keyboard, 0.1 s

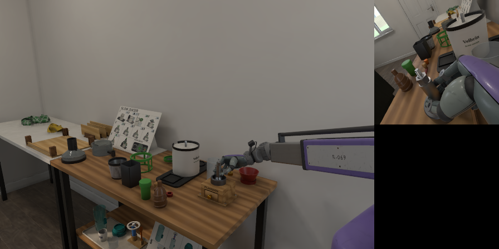R 135 479 1040, -68 47 -56, -62 3 78, 19, tips 15 28 122, 23 61 123, 6 63 123, -8 28 64, -17 31 56. Base. Camera 596, 0 25 97, 100 1 0

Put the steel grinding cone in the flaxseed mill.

> d1 r2 thumb 0 -1 -1
